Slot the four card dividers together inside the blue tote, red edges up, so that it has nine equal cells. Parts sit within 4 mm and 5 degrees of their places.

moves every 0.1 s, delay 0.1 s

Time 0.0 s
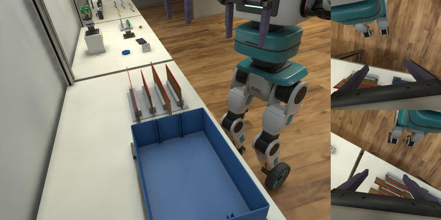C536 R508571510500600500556500417128e519509584 L563578445500600500556500417128e620523397

hold
B503500495
B510500483
B519499468
R498501500 B528499453
R498501501 B534498441
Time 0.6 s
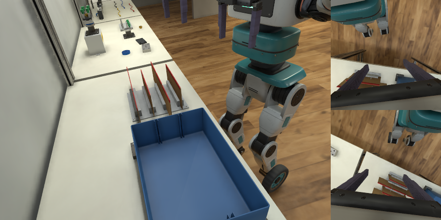C536 R504571514500600500550500414128e519509587 L553578446500600500551500414128e610523395

L498500501 B538498434
B540498432
B539498433
R500500500 B536498438
L501500500 B530498448
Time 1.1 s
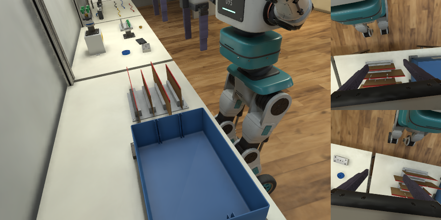C536 R487571533500600500527500404128e520509600 L518578455500600500528500404128e562523392

B522499461
B513499477
hold
R501499498 L502500499
hold
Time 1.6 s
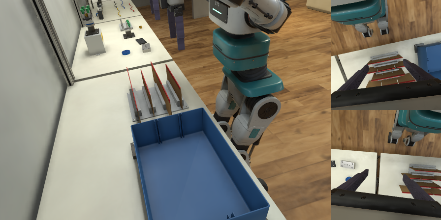C536 R482571543500600500517500402128e522509606 L504578461500600500518500402128e537523395

hold
L499500500
hold
hold
L492503499500498500482
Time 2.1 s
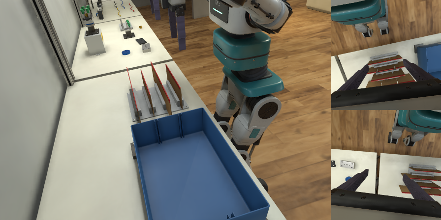C536 R482571542500600500518500402128e522509606 L505578461500600500518500402128e538523394

L483507498500494500474
L479509497500489500500
L478509497500484500472
L478508497500481500500
L479508498500481500493
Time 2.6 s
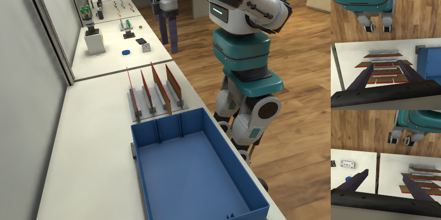C536 R482571542500600500518500402128e522509606 L495582459501600500537500407095e535525396

L479508498500481501500
L479508497500481501492e496499506
L480508497500481501500e496498506
L480508497500482501493
L480508497500482500500
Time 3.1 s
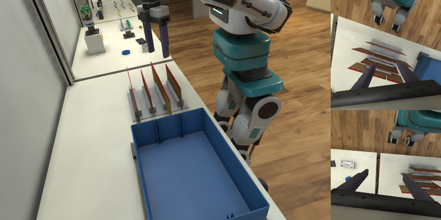C536 R482571542500600500518500402128e522509606 L484586457500600500568500426073e532525399

L479508498500481500493
L479509498500481501500
L480508498500482501492
L480508497500481500500
L480509497500481500493
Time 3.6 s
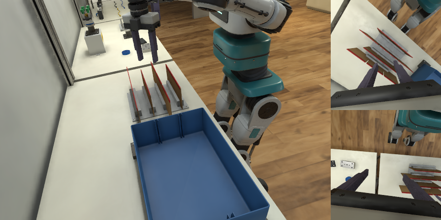C536 R482571542500600500518500402128e522509606 L473591456500600500589500455058e527527403

L480509497500481501500
L480509497500482501493
L480510497500482501500e493502511
L481511498500481500493
L481511498500481500500
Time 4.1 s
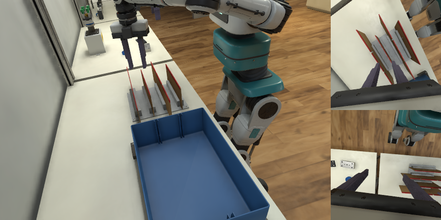C536 R482571542500600500518500402128e522509606 L462596454500600500599500489037e523529408

L482513498500482501495
L482517498500482501500
L483520498500483501500
L489519499500490501500
L496515499499496500500
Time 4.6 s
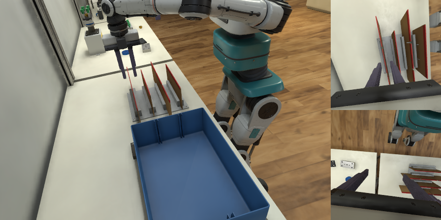C536 R482571542500600500518500402128e522509606 L453605453500600500598500522032e518534414

L499510500
L499506500
hold
hold
hold
hold
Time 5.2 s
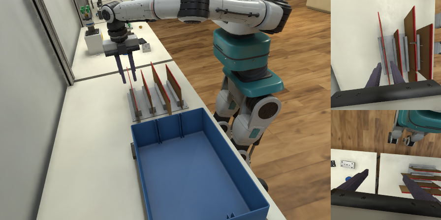C536 R482571542500600500518500402128e522509606 L452609452500600500597500524032e517536415

hold
L500506500
L500513500
L500523501
L500531501
L501534501
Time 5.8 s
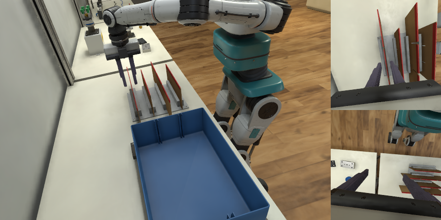C536 R482571542500600500518500402128e522509606 L452614453500600500597500524032e516539415

L500532501
L500524501
L500515500
L500507500
L500502500
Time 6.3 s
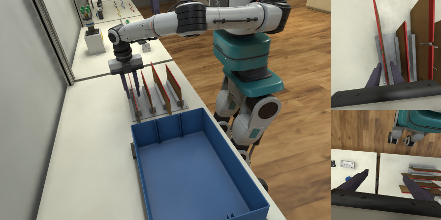C536 R482571542500600500518500402128e522509606 L452629453500600500597500524032e514546414

hold
L500500500501500500468
hold
hold
hold
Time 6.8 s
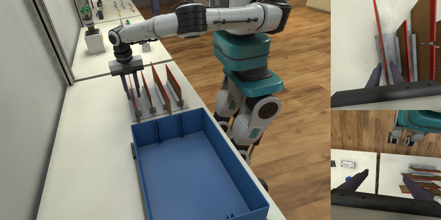C536 R482571542500600500518500402128e522509606 L452629453500600500597500524029e514546414

hold
hold
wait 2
L500493500e501492501
L500484500
L500471500
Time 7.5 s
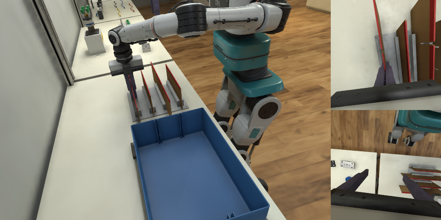C536 R482571542500600500518500402128e522509606 L452629453500600501597500524003e515545414

L500462500
L500455499
L501454497
L502460489
L504469482
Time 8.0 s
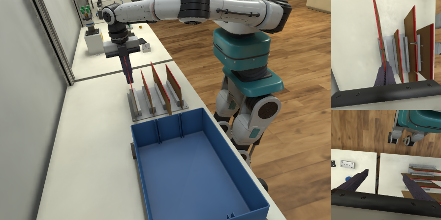C536 R482571542500600500518500402128e522509606 L452608452500600501597500524003e517535414

L505482481
L504493485
L502499491499500500500
hold
hold
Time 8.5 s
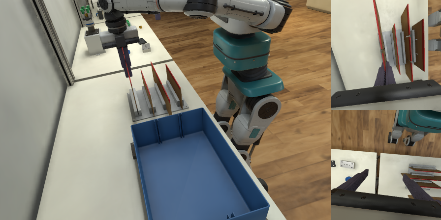C536 R482571542500600500518500402128e522509606 L454599444500600500597500523003e521532409

hold
L503500492
L506500481
L511500467
L515501456e522498470
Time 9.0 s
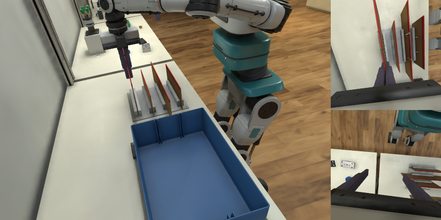C536 R482571542500600500518500402128e522509606 L456599441500600500597500524003e523532406

L518501450
L518500448
L518500447
L519501448
L518501448
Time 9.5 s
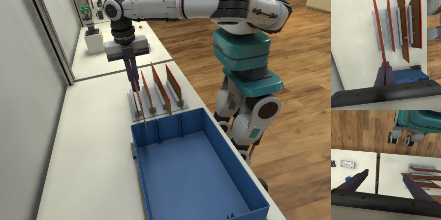C536 R482571542500600500518500402128e522509606 L465599414499600500597500524003e537533389

L518500448
L518500447e525505482
L518501447e524504485
L518500447
L518500448
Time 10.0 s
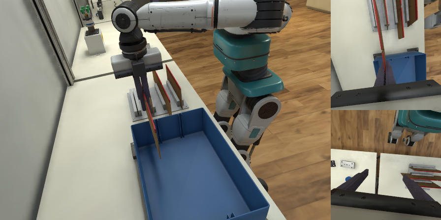C536 R482571542500600500518500402128e522509606 L476599386499600501597500524003e551536378

L518500448500500500500
L518501448
L517501450
L516500454
L512500467
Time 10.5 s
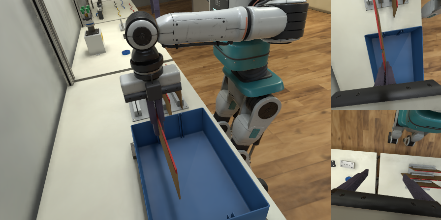C536 R482571542500600500518500402128e522509606 L487600358499600501597500523003e560541373

L506500481
L503500490
L501500494
hold
L500500500
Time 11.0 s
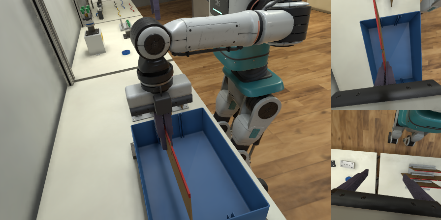C536 R482571542500600500518500402128e522509606 L491600347500600501597500523003e561542373

hold
hold
hold
L500505500e501498500
L500510500
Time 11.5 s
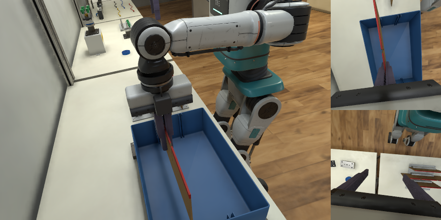C536 R482571542500600500518500402128e522509606 L491600347500600501597500524003e561542373

L500512501
L501512500
L500512500
L500514500
L500520500
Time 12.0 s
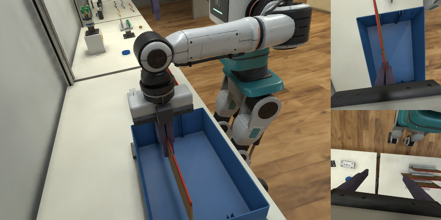C536 R482571542500600500518500402128e522509606 L491607347500600501597500524003e562543372

L500526500
L500531500
L500533500
L500531500
L500527500
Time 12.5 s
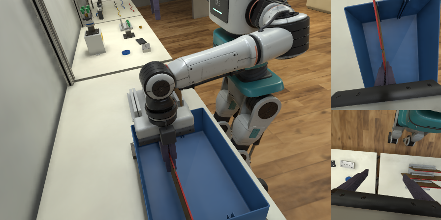C536 R482571542500600500518500402128e522509606 L491622347500600501597500523003e562548371

L500520500
L500512500
L500506500
hold
hold
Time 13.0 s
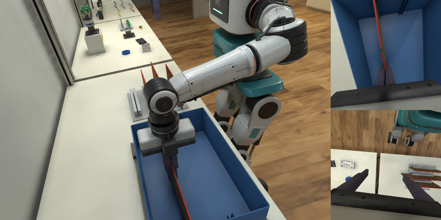C536 R482571542500600500518500402128e522509606 L491630347499600500597500524003e561551371

hold
L500501500
hold
hold
hold
L500500500
hold
hold
hold
L500500500500500500513
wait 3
L500498500500500500516
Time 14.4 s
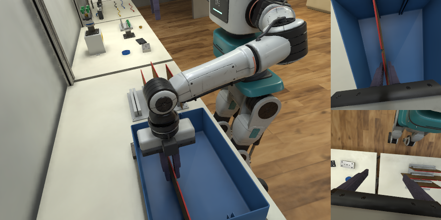C536 R482571542500600500518500402128e522509606 L491630347500600501597500524016e561551371

L500492500
L500482500
L500468500
L500457503
L499455513
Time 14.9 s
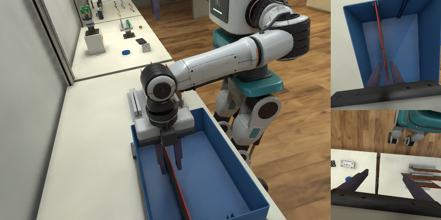C536 R482571542500600500518500402128e522509606 L491619347499600501597501524032e562549371

L498461525
L498475539
L498488548e503491501
L497497552
L497501554
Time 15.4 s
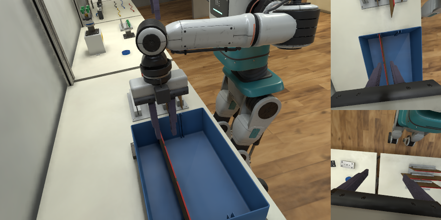C536 R482571542500600500518500402128e522509606 L489604365499600500597501524032e565543371

L497503554
L496503554
L496503554
L497503554
L497502553e482490510
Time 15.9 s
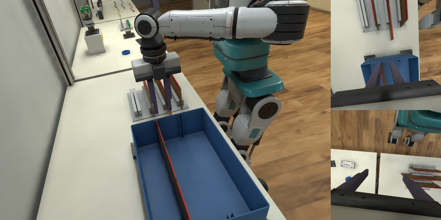C536 R482571542500600500518500402128e522509606 L487606395500600500597500524032e560541373

L497502553e479488513
L497502553
L497503553
L497503553
L497502554
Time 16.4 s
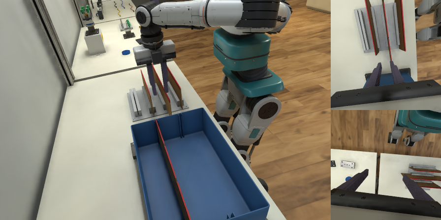C536 R482571542500600500518500402128e522509606 L485607424500600500597500524032e548536380

L497502554e472490526
L497502552e472489529
L496502550
L497502545
L498502531
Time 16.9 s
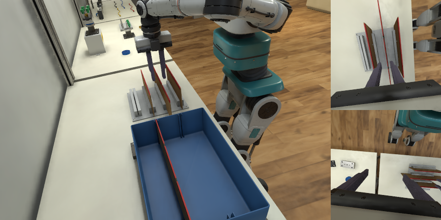C536 R482571542500600500518500402128e522508606 L482608452500600500597500524032e532531394

L499501518
L500500509
L500500505
L499500502500500500500
hold
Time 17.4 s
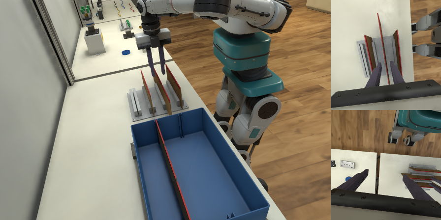C536 R482571542500600500518500402128e522509606 L482609460500600500597500524032e527531401

hold
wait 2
L500501500
L500506500
L501513500
L500523500
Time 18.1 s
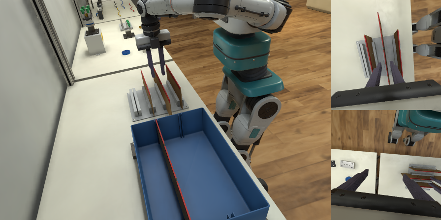C536 R482571542500600500518500402128e522509606 L481611460500600500597500524032e527531401

L500531500
L500534500e494512502
L500532500
L500524500
L500515500
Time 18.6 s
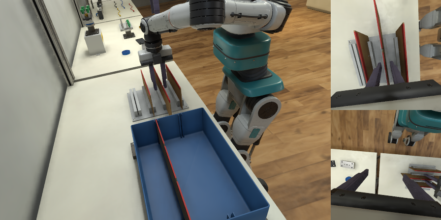C536 R482571542500600500518500402128e522509606 L482627460500600500597500524032e524538401

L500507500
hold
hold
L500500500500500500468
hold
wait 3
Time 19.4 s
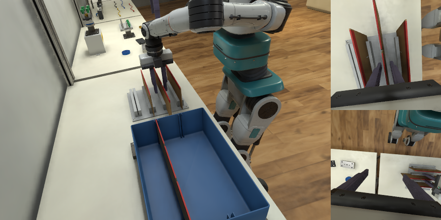C536 R482571542500600500518500402128e522509606 L481630460500600500597500524032e523540401

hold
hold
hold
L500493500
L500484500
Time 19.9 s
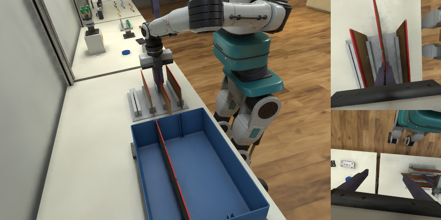C536 R482571542500600500518500402128e522509606 L481629460500600500597500524003e523540401

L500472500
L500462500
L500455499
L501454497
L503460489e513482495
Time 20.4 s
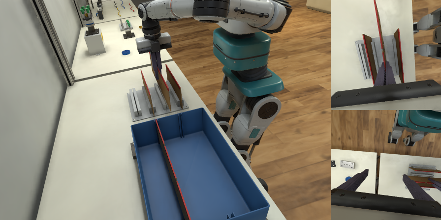C536 R482571542500600500518500402128e522509606 L482610460499600500597500524003e526533400

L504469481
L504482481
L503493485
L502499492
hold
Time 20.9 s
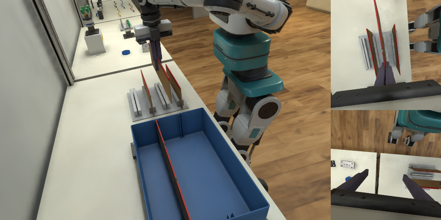C536 R482571542500600500518500402128e522509606 L484599452500600500597500524002e533528396

L500500500
hold
L500500499
L502500491
L505500481
L508501467
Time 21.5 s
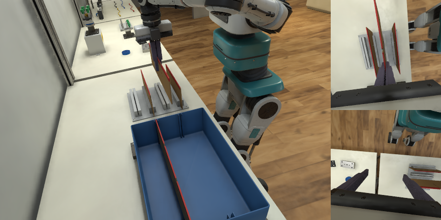C536 R482571542500600500518500402128e522509606 L484599450500600500597500524002e534528394

L511501455
L513500449e532508472
L513500447e534509474
L513500447e534512476
L513501447e533514479
